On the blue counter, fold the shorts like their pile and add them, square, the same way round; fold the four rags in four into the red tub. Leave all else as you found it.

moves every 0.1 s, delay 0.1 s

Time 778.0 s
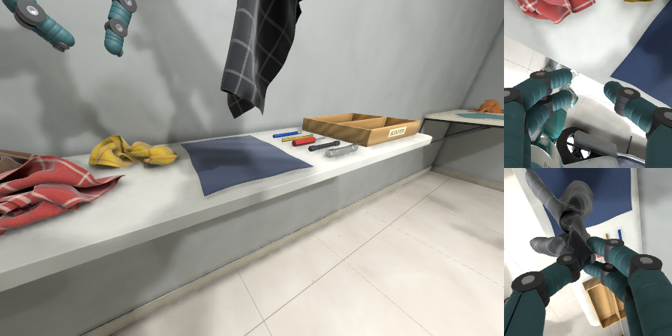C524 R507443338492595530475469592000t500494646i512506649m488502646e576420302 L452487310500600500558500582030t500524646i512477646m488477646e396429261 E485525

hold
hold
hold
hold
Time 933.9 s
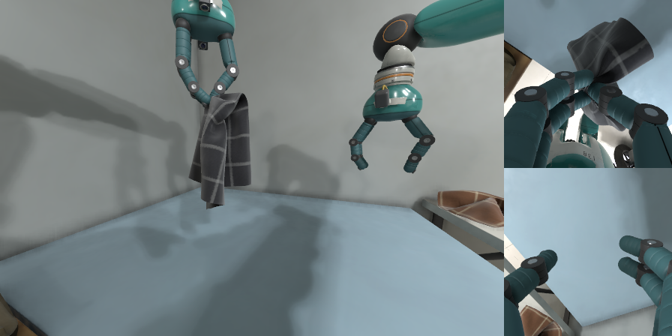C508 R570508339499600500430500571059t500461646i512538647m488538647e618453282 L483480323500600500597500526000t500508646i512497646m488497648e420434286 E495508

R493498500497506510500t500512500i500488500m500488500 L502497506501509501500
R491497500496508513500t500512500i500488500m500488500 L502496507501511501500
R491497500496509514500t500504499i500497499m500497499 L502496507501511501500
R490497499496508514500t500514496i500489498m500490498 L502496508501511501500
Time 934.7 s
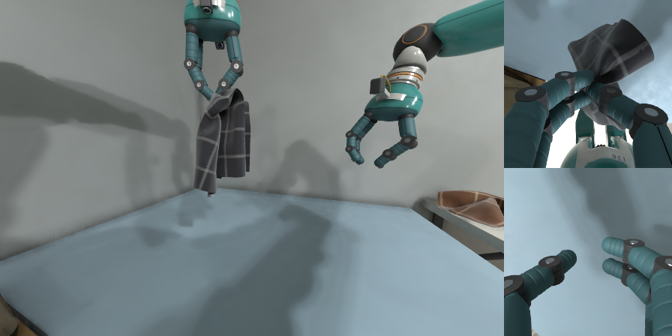C508 R561505339461592493451486586021t500482643i512520645m488520645e621456279 L485477329497600503600503495000t500508646i512497646m488497648e425435288 E495508

R490498499496508515500t500495502i500503501m500502501 L501496508502511501500
R490498499496508515500t500496501m500502501 L502496508502511501500
R490497499496508514500 L502495508501512501500
R490497499496508514500 L502496508501512501500
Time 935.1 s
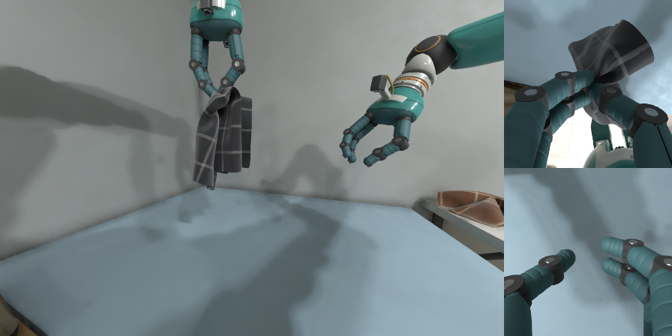C508 R555503338439579493468483593027t500478645i512521646m488521646e625459276 L486475333496600505597505475000t500508646i512497646m488497648e428435288 E495508

R488498499495507515500e505503494 L502496508501511501500
R486498500495506515500 L501496508501511502500
R485498501495505515500 L501495508501511502500
R485499500495505516500 L502496507501511502500
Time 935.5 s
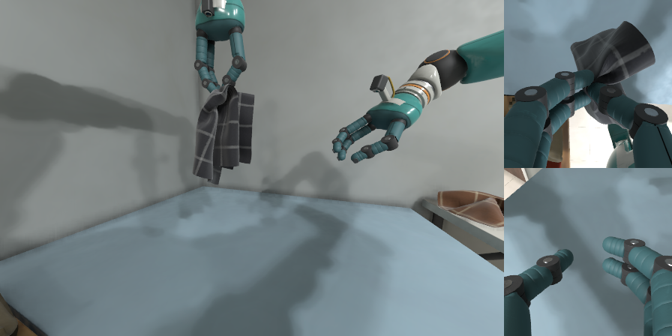C508 R550502338424565495479483596028t500477645i512522646m488522647e626461274 L486473336495600507592507461000t500508646i512498646m488497648e431435289 E495508

R486498500495505516500 L502496507501511502500
R485498500495505516500e503518498 L501495507501511502500
R485498500495505516500e503523498 L501495508501511502500
R485498500495505515500e503524497 L502495508501512502500
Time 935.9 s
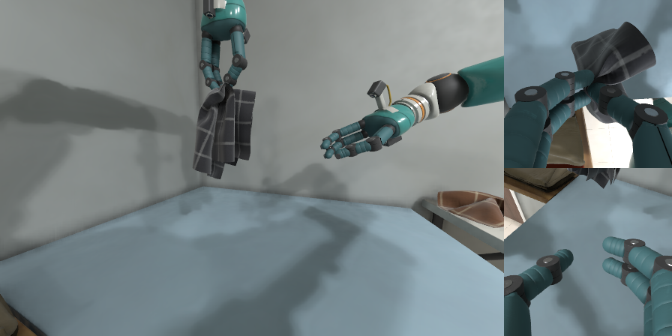C508 R543501339410544497490488599028t500477645i512522646m488522647e627467273 L487471340494599509584510446000t500508646i512498646m488497648e434434289 E495508

R485499500495505515500e501525499 L502496507501511502500
R484498500495505516500e501529497 L501495507501511502500
R484498500495505516500e500535495 L501495508501511502500
R485499500496505515500e498538495 L501496507501511502500
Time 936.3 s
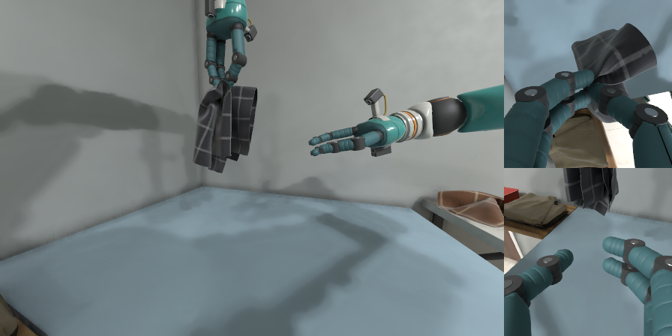C508 R536499339402522501500494600028t500477645i512522646m488522647e628478272 L487469343492599511573513433000t500508646i512498646m488497648e438434289 E495508

R488498500497504512500e497532495 L501496506501509502500
R492499500497503509500e497523497 L501498504500506501500
R496499500e498512498 L501498502500503500500
Re499504499
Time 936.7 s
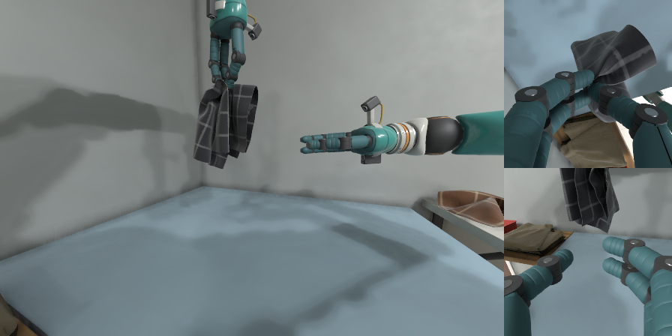C508 R532498339400506506506500600028t500477645i512522646m488522647e627492271 L488468345492599513564515425000t500508646i512498646m488497648e441433289 E495508

R500499500500500501500
hold
R500501500
hold
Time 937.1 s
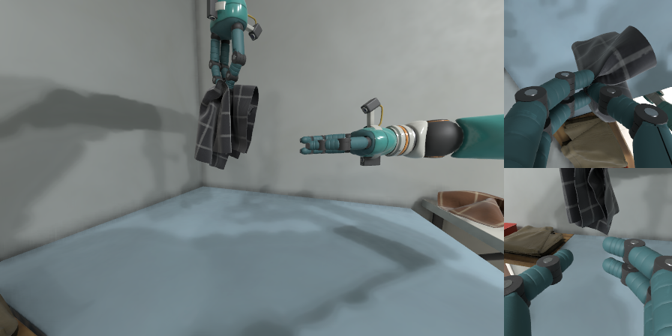C508 R532498339400505506506500600028t500477645i512522646m488522647e627493270 L488468345492599513564515424000t500508646i512498646m488497648e441433289 E495508

hold
hold
hold
hold
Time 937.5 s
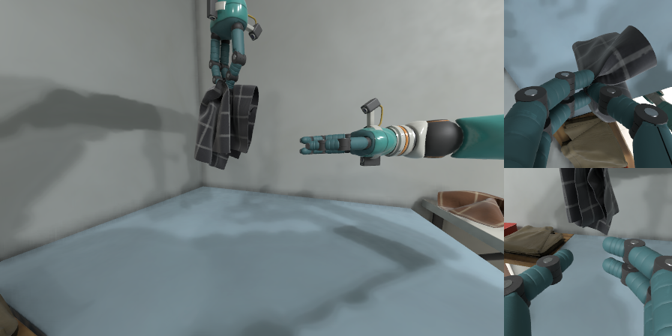C508 R531498339400505506506500600028t500477645i512522646m488522647e627493270 L488468345492599513564515425000t500508646i512498646m488497648e441433289 E495508

hold
hold
hold
hold
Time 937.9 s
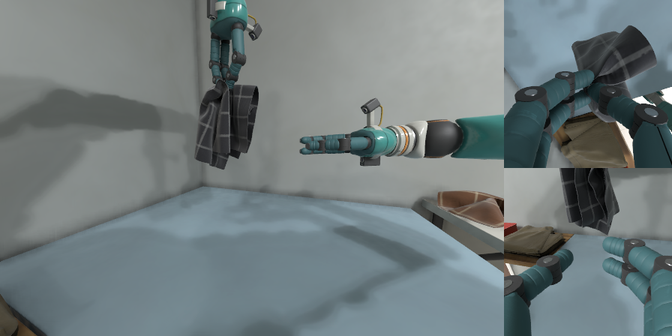C508 R531498339400505506506500600028t500477645i512522646m488522647e627493270 L488468345492599513564515425000t500508646i512498646m488497648e441433289 E495508

hold
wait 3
R498500500t500502500i500498500m500498500 L500500500500498500500
R496500501500501500500t500504499m500497499 L500500500500495500500
R495500502t500502500m500498500e498507501 L500500500501492499500
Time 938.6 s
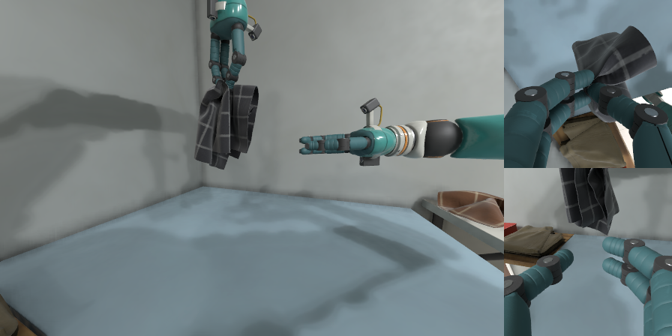C508 R531498339400505506506500600026t500478645i512521646m488521647e626493270 L488468345492599513566515426000t500508646i512498646m488497648e441433289 E495508

R494500503500501501500t500505499i500497500m500496499e496510501 L500500500501489498500
R493500503500502501500t500499500i500500501m500500501e496509501 L500500500501488498500
R493499503m500501500e497508500 L500499500501488499500
R493501502500502501500i500501500e496509501 L499501500501488499500
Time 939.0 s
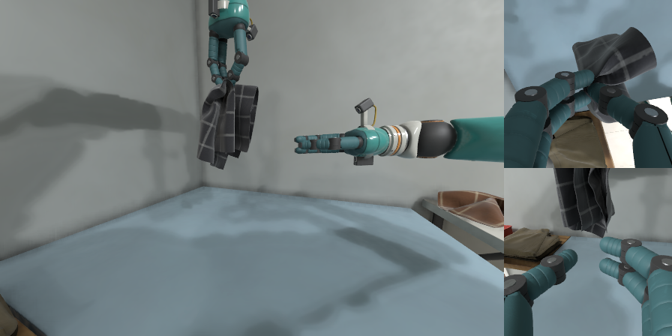C508 R528498340400504508508500600022t500481645i512520647m488519646e625496271 L488468345492599513577514438000t500508646i512498646m488497648e441433289 E495508

R494500503m500501500e497508500 L500499500501488498500
R493500502501502501500e496508501 L500499500501488498500
R493501502e496508501 L500501500501488499500
R494500503500502501500e496507501 L500499500501489499500
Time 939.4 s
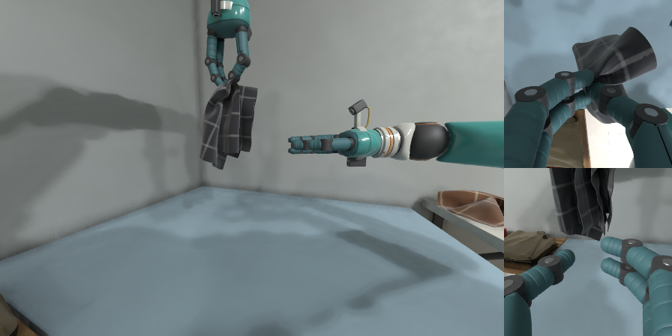C508 R525498341401502511511499599024t500479645i512520646m488520646e623500271 L488468346492599513588513454000t500508646i512497646m488497648e441433289 E495508

R494501503e495508501 L500500500501488498500
R493500502500502500500e495508501 L500500500501488498500
R493500502500502501500e495508501 L500500500501488498500
R493501502500502501500e495508501 L500500500501488499500
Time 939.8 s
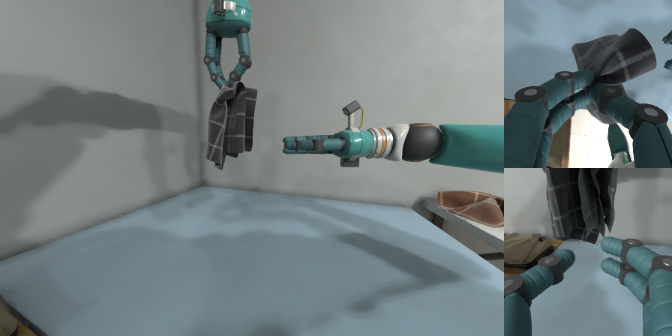C508 R522498343401502514514500599024t500479645i512520646m488520647e621504272 L488468346492599513595512471000t500508646i512497646m488497648e441432289 E495508

R494500503e495507501 L500500500501489499500
R495500502500501500500e495507501 L500500500500491499500
R496500502500501501500e496506500 L499500500500493499500
Re498504500 L500500500
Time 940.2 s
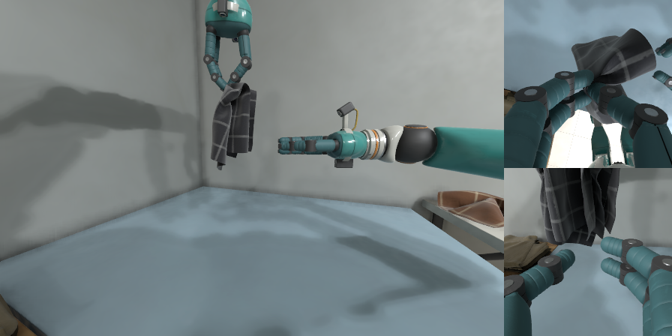C508 R520499344401501516516500599024t500479645i512520646m488520647e619507272 L488468346492599513599510486000t500508646i512497646m488497648e441432289 E495508

hold
hold
hold
hold
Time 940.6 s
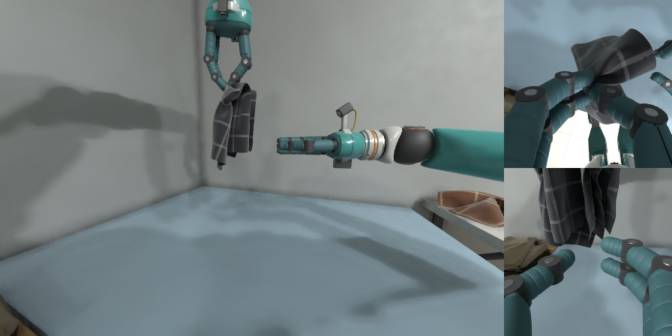C508 R519499344401500516516500599024t500479645i512520646m488520647e618508273 L488468346492599513599510488000t500508646i512497646m488497648e441432289 E495508

hold
hold
hold
hold
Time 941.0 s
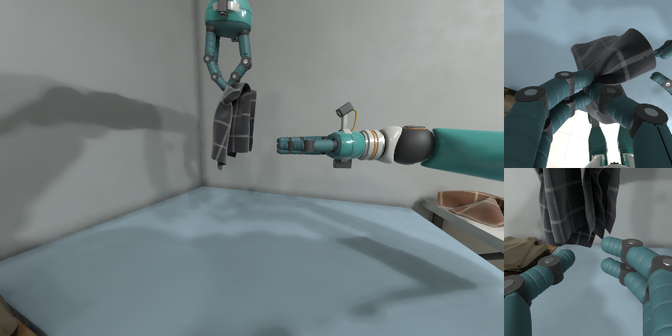C508 R520499344401500516516500599024t500479645i512520646m488520647e618508273 L488468346492599513599510488000t500508646i512497646m488497648e441432289 E495508

hold
hold
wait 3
R496500500
R493499501e495505503
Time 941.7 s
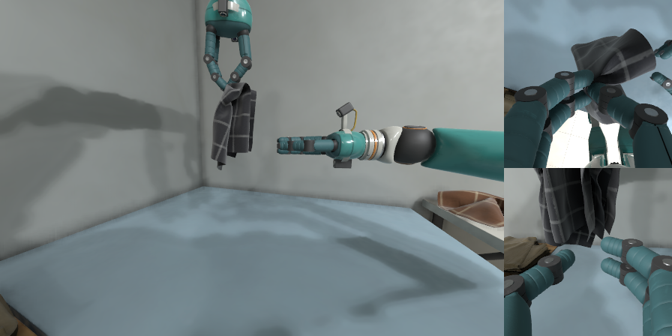C508 R520499344401500516516500599024t500479645i512520646m488520647e618508273 L488468346492599513599510488000t500508646i512497646m488497648e441432289 E495508

R489499502e491509504
R486499502e490506506
R485499502
R485500502
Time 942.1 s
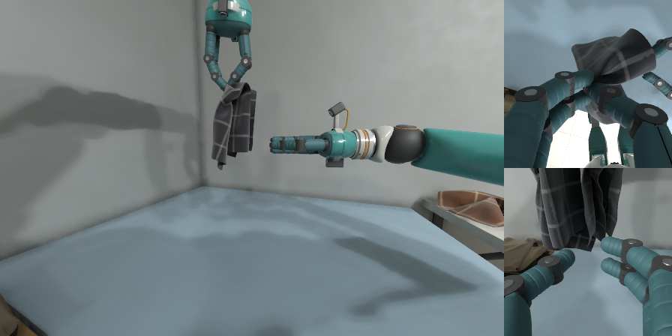C508 R515498344401500516516500599024t500479645i512520646m488520647e615510275 L488467346492599513599510488000t500508646i512497646m488497648e441432289 E495508

R485500503
R484499502
R485500502
R485500502
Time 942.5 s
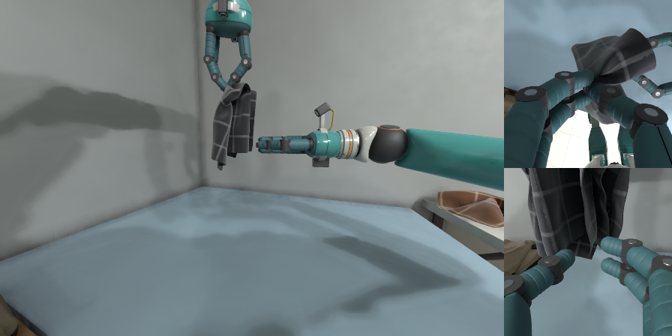C508 R508498345401500516516500599024t500479645i512520646m488520647e611511278 L488468346492599513599510488000t500508646i512497646m488497648e441432289 E495508

R485500502
R486499502
R488499502
R491500501
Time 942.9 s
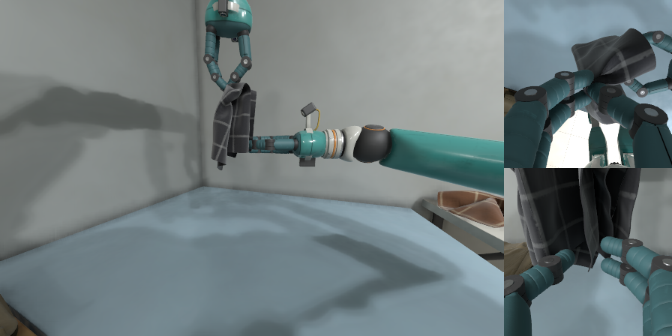C508 R501498346401500516516500599024t500479645i512520646m488520647e607511281 L488468346492599513599510488000t500508646i512497646m488497648e441432289 E495508

R496500501
hold
hold
hold
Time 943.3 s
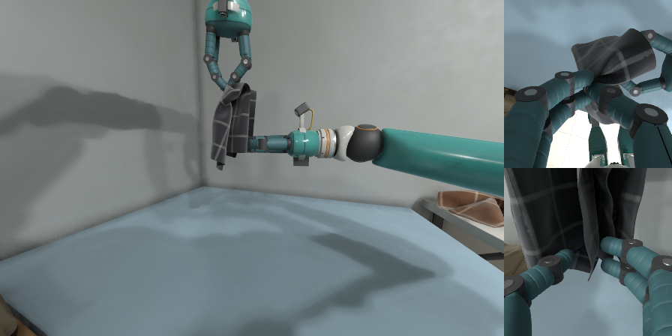C508 R499498347401500516516500599024t500479645i512520646m488520647e606511282 L488468346492599513599510488000t500508646i512497646m488497648e441432289 E495508

hold
Rt500504500i500496500m500495500
hold
Ri500495500m500495500
Rt500504500i500495500m500495500
Rt500504500i500495500m500495500
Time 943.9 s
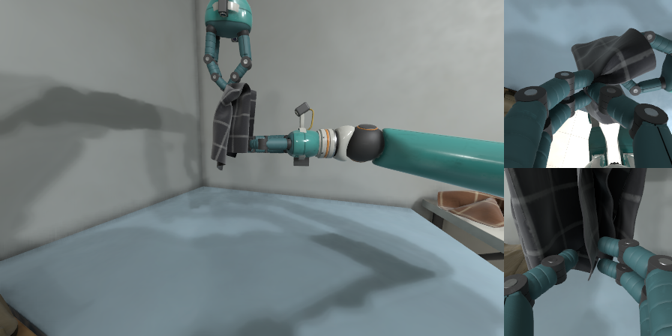C508 R499498347401500516516500599017t500482645i512517646m488516647e606511282 L488468346492599513599510488000t500508646i512497646m488497648e441432289 E495508

Rt500504500i500495500m500495500
Rt500504500i500495500m500495500
Rt500504500i500495500m500495500
Rt500504500i500495500m500495500
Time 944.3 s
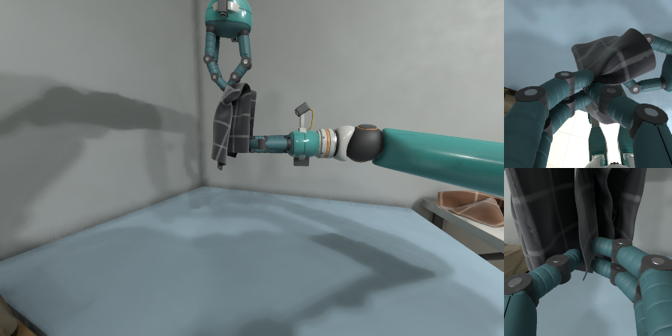C508 R499498347401500516516500599007t500487645i512511647m488510647e606511282 L488468346492599513599510488000t500508646i512497646m488497648e441432289 E495508

Rt500504500i500495500m500495500
Rt500504501i500495500m500495500
Rt500504501i500495500m500495500
Rt500505500i500495500m500495500
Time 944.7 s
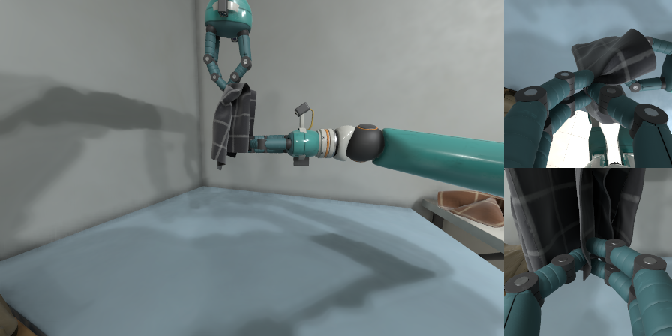C508 R499498347401500516516500599000t500491645i512506647m488505647e606511282 L488468346492599513599510488000t500508646i512497646m488497648e441432289 E495508

Rt500506499
Rt500508496i500494497m500494497
Rt500519490i500485492m500485492
Rt500528483i500477487m500477487
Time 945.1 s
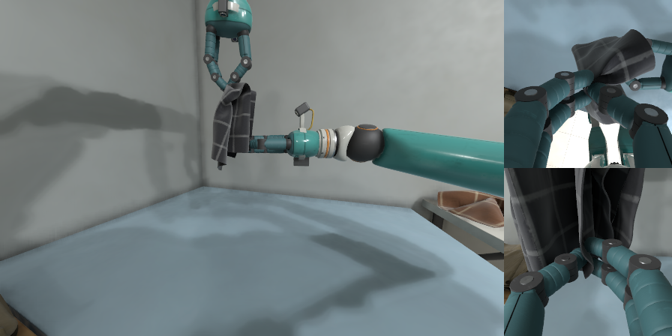C508 R499498347401500516516500599000t500492647i512504648m488504648e606511282 L488468346492599513599510488000t500508646i512497646m488497648e441432289 E495508

Rt500530480i500475485m500475485
Rt500529481i500475486m500477486
Ri500476486
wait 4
R502497500500499497500 L499500500500497497500
R504494500500498494500 L498500499499494495500
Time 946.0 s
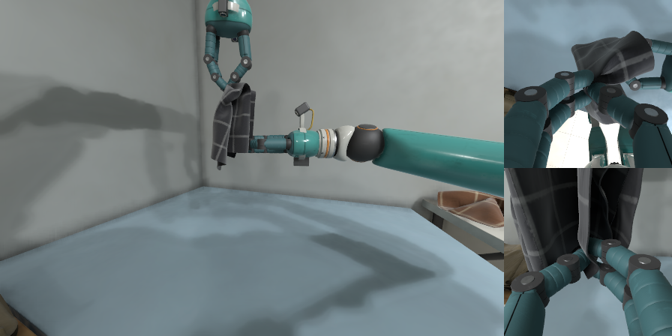C508 R499498347401501516516500599000t500495645i512503647m488501646e606511282 L488468346492599513599510488000t500508646i512497646m488497648e441432289 E495508

R506490500500497492500 L496500499499491492500
R508488500500496490500 L496501499499489490500
R509486500500496489500 L496501499498489489500
R508487500500496489500 L496501499498488488500
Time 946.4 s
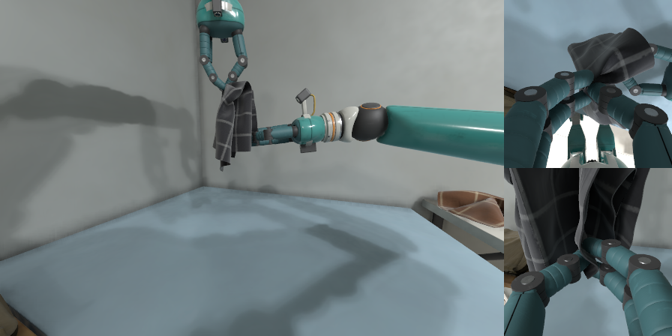C508 R503493347402516510510498599000t500496645i512503647m488500646e610498286 L486468345505599511600494505000t500508646i512497646m488497648e433434289 E495508

R508487501500496489500 L496500498498488488500
R509486500500496489500e502469508 L495501498498488489500
R509486500500496489500 L495501499498488489500
R509486500499496489500 L496501499498488489500
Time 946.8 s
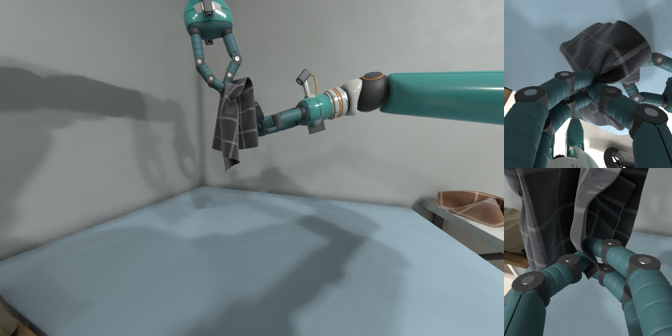C508 R506488346405530505504497600000t500497645i512503647m488500646e611489289 L485469344518598511596480521000t500508646i512497646m488497648e426436288 E495508

R508486500499496489500 L497501498498489489500
R508486500500496488500 L498502499497489489500
R508486501500496488500 L500502499495490488500
R508486501500496489500 L502503499494491488500
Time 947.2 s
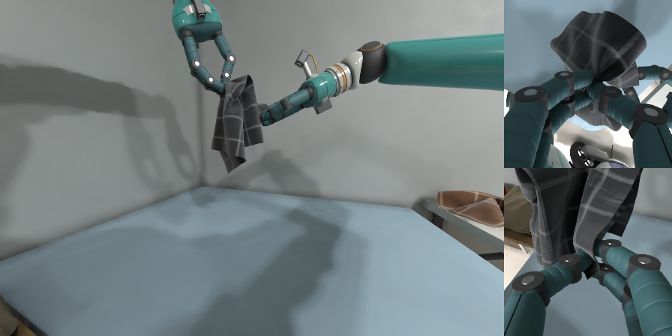C508 R510482346411546499497497600000t500497645i512503647m488500646e609478292 L484469344533594511586465538000t500508646i512497646m488497648e417439287 E495508

R507487500502498489500 L504503499493491488500
R506486499504500488500 L504503499493491488500e489506498
R505485499505501488500 L504503499493491488500e488507497
R505485499505501488500 L503503499493491488500e488510498
